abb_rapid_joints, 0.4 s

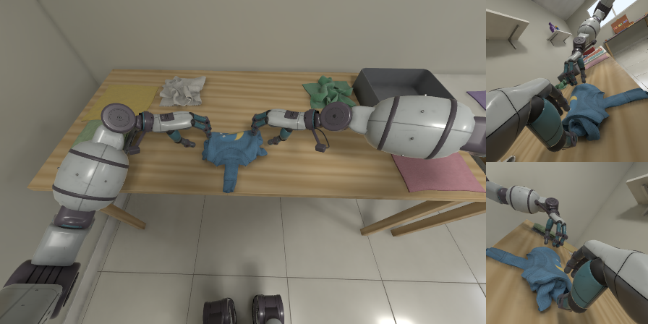R joints 95 63 -94 114 113 -13 -46, 647 -119 862, 21 39 -90, 40 80 44, 51, tips 21 22 153, 29 93 154, 6 93 155. L joints 44 33 -15 107 84 -69 -48, 656 122 860, 13 -41 -90, -28 86 -43, 51, tips 21 -22 153, 30 -94 155, 6 -93 154. Torso joints 445. Base. Head -5 57. Camera 203 -5 1386, 54 -4 -84, -8 -100 0
T_ROB_R: MoveAbsJ [95.0,63.4,-94.3,113.5,113.0,-12.8,-46.2], vmax, fine, tool0;
T_ROB_R: g_MoveTo 50.7;
T_ROB_R: Set_thumb [21.5,22.3,153.4];
T_ROB_R: Set_index [29.5,93.4,154.4];
T_ROB_R: Set_middle [5.8,93.4,154.5];
T_ROB_L: MoveAbsJ [43.6,33.0,-14.8,107.4,84.4,-68.6,-48.2], vmax, fine, tool0;
T_ROB_L: g_MoveTo 50.8;
T_ROB_L: Set_thumb [21.5,-22.2,153.0];
T_ROB_L: Set_index [29.8,-93.6,154.6];
T_ROB_L: Set_middle [5.7,-93.3,154.0];
Set_torso [444.8];
Set_base [0.0,0.0,0.0];
Set_head [-4.6,57.3];

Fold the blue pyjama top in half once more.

T_ROB_R: MoveAbsJ [96.4,67.3,-94.5,117.8,111.4,-13.4,-43.8], vmax, fine, tool0;
T_ROB_R: Set_thumb [21.2,22.0,153.4];
T_ROB_R: Set_index [29.3,93.1,154.4];
T_ROB_R: Set_middle [5.8,93.5,154.5];
T_ROB_L: MoveAbsJ [41.9,35.6,-12.4,111.1,86.3,-69.5,-46.3], vmax, fine, tool0;
T_ROB_L: g_MoveTo 51.3;
T_ROB_L: Set_thumb [21.3,-22.4,153.0];
T_ROB_L: Set_index [29.8,-94.0,153.9];
T_ROB_L: Set_middle [5.6,-93.6,153.8];
Set_head [-4.4,57.3];
